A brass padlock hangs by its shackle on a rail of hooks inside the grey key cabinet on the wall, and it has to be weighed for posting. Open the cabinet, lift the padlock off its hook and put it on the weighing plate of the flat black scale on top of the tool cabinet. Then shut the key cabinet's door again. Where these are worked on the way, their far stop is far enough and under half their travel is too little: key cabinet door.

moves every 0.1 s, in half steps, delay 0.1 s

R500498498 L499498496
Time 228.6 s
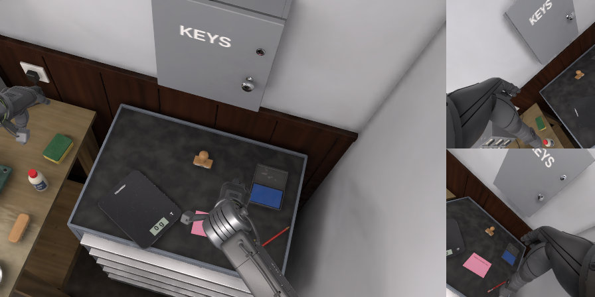C563 R521734329500600500526500596081t513490603i518589604m503590605r489590602l476588586e554697241 L419701362500600500474500404080t513510603i518411604m503411605r489410602l476412586e359680290

R499498504504502497500
R498496514511504494500
R498494529521506491500 L498500498
R499492545532508485500 L498500498
R500490555538510484500
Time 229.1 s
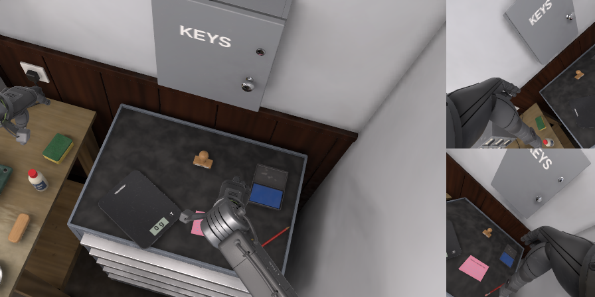C563 R521734332503600504528495596081t513490603i518589604m503590605r489590602l476588586e553696242 L419701362500600500474500404080t513510603i518411604m503411605r489410602l476412586e359680290

R501490561544510481500e494506529
R501490563546508481500t500503501i500499501m500499500r500498500l500498501e497512535
R504490564548506481500t500511503i500494502m500497501r500496500l500497502
R504490564548506483500t500502500i500499500m500499500l500498501
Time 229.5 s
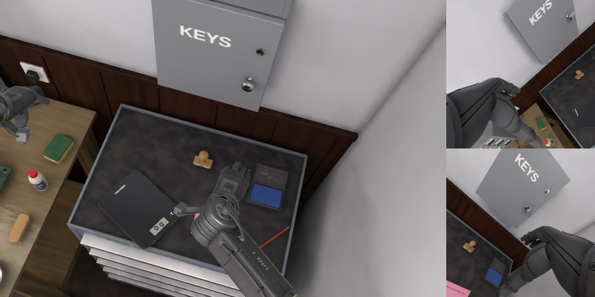C563 R522732343514595527531469590081t513491604i518588605m503589605r489589602l476587586e552697247 L418701362500600500474500404080t513510603i518411604m503411605r489410602l476412586e359680290

R506492564550504482500t500512502i500494501m500495500r500496500l500498501
R505492562550502482500t500499500i500500499m500499500l500499500
R507494562550502482500t500501501r500497500l500499501
R508494564550502482500t500509501i500499500m500498500e493526546
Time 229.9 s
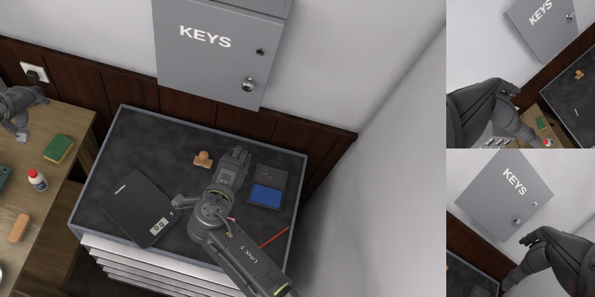C563 R523730354524583550529445578072t513499606i517580607m503586606r490584602l477582589e552700253 L418701362500600500474500404080t513510603i518411604m503411605r489410602l476412586e359680290

R510494563550500482500t500498499i500505499r500498500l500499500e491530550
R510494565550500482500t500499499i500503499m500496500r500497500l500498501e491532550
R511494563550498482500t500496498i500504498m500496500r500497500
R511496563548498483500t500501499i500496499m500496500r500496500l500497501
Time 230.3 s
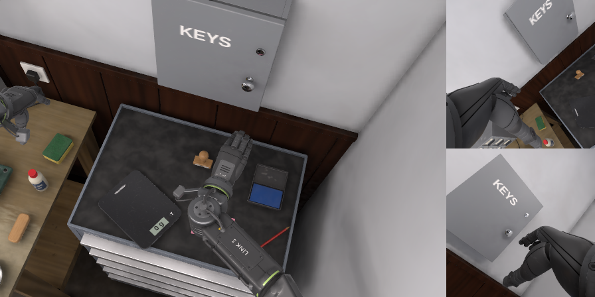C563 R525729365531565569523424561071t512499605i517581607m503583606r490581602l477581589e550704261 L418701362500600500474500404080t513510603i518411604m503411605r489410602l476412586e359680290

R513496563550496482500t500503500m500496500r500496500l500497501
R513496563550496482500t500504500i500496498m500495500r500496500l500497501
R513496563550496482500t500504500i500501499r500496500l500498501e487566559
R513496563548496485500t500504500i500497500m500495500r500496500l500497501e483570559
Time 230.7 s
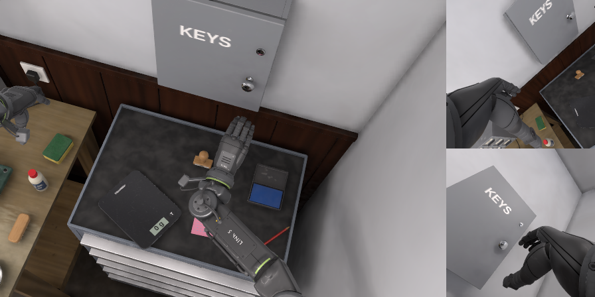C563 R527728375534545582516411542064t513501605i517576606m503579606r490577602l477578590e549710267 L418701362500600500474500404080t513510603i518411604m503411605r489410602l476412586e359680290

R515498560546496485500t500502500i500499500m500499500l500497501
R514498551540496486500t500510500i500493500m500497500
R512500539532496487500t500501500i500499500
R508498525523498491500t500506500i500497500m500497500
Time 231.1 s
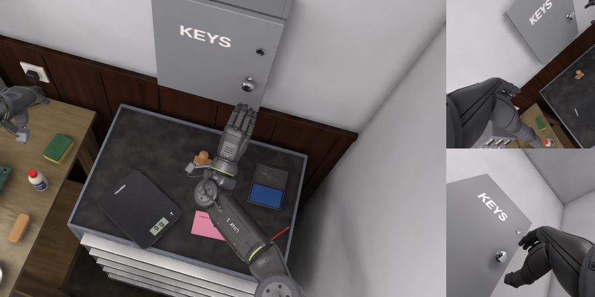C563 R529726386535519592507402518053t513508605i517572606m503574606r490573602l477575592e546721277 L418701363500600500474500404080t513510603i518411604m503411605r489410602l476412586e359680290

Rt500497500i500501500m500499500
hold
R500498498
hold
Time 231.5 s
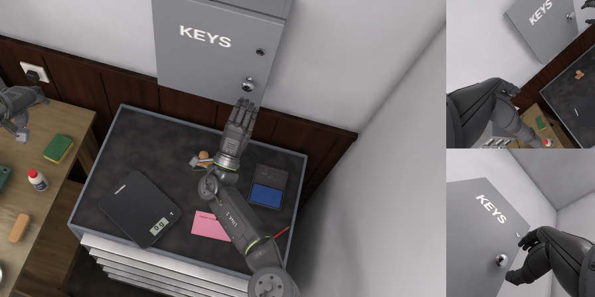C563 R530726389534511593503401510053t513507605i517573606m503573606r490573602l477575592e544724279 L418701362500600500474500404080t513510603i518411604m503411605r489410602l476412586e359680290

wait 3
R499498496
R499498494
hold
hold
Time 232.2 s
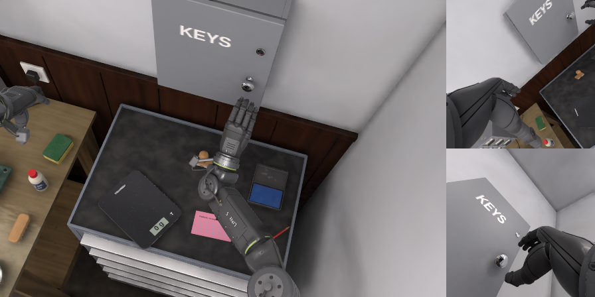C563 R530726389534511593503401510054t513506605i517573606m503573606r490573602l477575592e544724279 L418701362500600500474500404080t513510603i518411604m503411605r489410602l476412586e359680290

hold
R500498500t500499500m500499500l500499500
R505496521r500498500l500498500
R511494545502500502500t500505500i500498500m500498500r500495500l500495500
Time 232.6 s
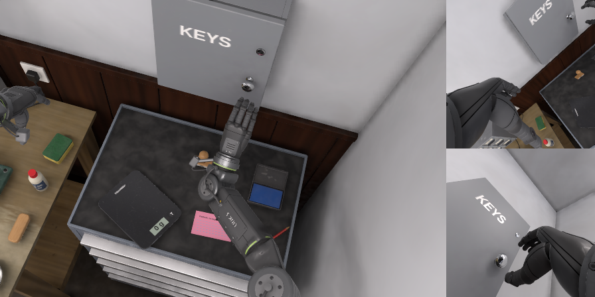C563 R530726389535511593503401510054t512506605i517573606m504572606r490573602l477573592e544724279 L418701362500600500474500404080t513510603i518411604m503411605r489410602l476412586e359680290

R516492568t500501500i500499500m500498500r500498500l500498500
R520492582t500503500i500496500m500496500r500497500l500498500
R518496576t500499500i501500500m500499500
R515496560t500505500i500498500m500499500
